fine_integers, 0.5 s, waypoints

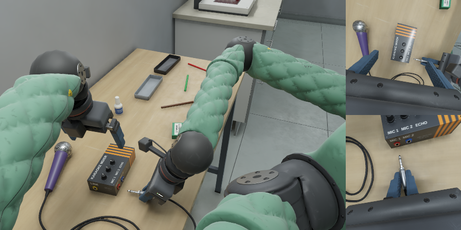R 298 411 15, 33 42 -85, 78 -62 0, 13. L 379 493 166, 22 -20 -95, -62 -78 2, 110. Camera -130 523 605, 73 -31 -61, -40 -92 0
29812,41072,1549,-25266,-12246,-7315,1275,37930,49333,16598,28321,-9790,4230,10997

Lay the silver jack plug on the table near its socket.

29788,41044,1510,-25268,-12258,-7289,2776,37913,49335,16614,28322,-9786,4231,10997
